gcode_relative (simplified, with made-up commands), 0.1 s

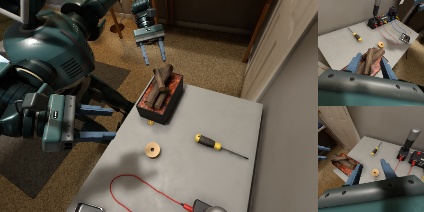R 394 -276 312, 72 39 -58, 47 -88 0, 55. L 421 46 234, 36 -73 -58, -89 -45 1, 55. Base. Camera 587 -409 628, -22 52 -82, 97 23 -11

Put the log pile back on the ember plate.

T2 G91 G1 X-5.1 Y10.9 Z18.9
